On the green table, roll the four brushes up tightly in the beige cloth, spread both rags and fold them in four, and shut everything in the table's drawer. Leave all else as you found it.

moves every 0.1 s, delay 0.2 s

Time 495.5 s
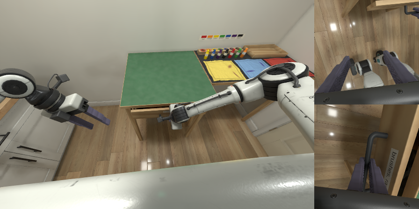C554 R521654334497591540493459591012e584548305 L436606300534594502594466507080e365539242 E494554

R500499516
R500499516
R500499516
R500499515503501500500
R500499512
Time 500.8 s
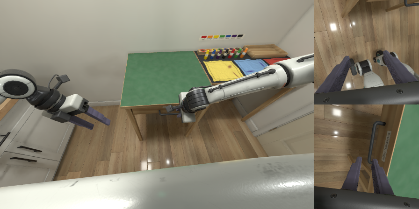C554 R531625327497594535493465593025e600528299 L436607300534594502594466507080e365540242 E494554

hold
hold
hold
hold
R515493492497500499540
R531486484493500499540
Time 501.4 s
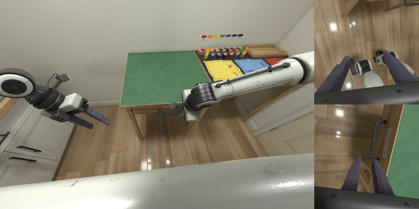C554 R532623326497594534493466594025e601526298 L436606300534594502594466507080e365539242 E494554

R536483481492500500540
R535483481492500500540
R535484482491500499540
R535484482491500499534e528503465
R535484481492500499500e528507462
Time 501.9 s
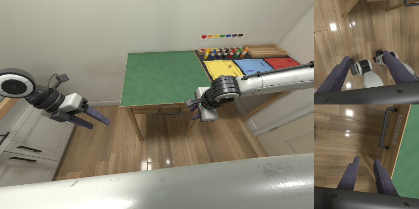C554 R549615317498597522493478597056e619522282 L436606300534594502594466507080e365539242 E494554

R533485482492500499500
R520491490
R506497497
hold
hold
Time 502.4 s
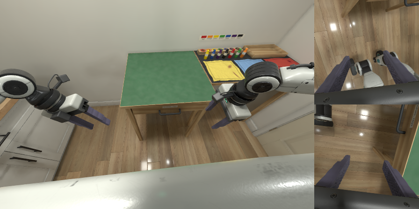C554 R563609309498599510493489599080e629525267 L436607300534594502594466507080e364540242 E494554

hold
hold
hold
hold
hold
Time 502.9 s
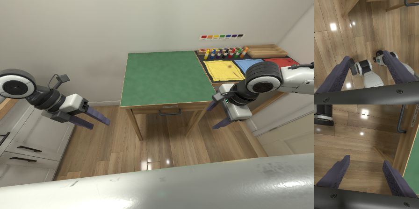C554 R563609309499599510493490599080e629525267 L436607300534594502594466507080e365540242 E494554

hold
hold
hold
hold
hold
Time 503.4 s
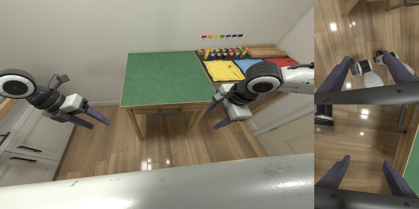C554 R563609309499599510493490599080e629525267 L436607300534594502594466507080e365540242 E494554

done
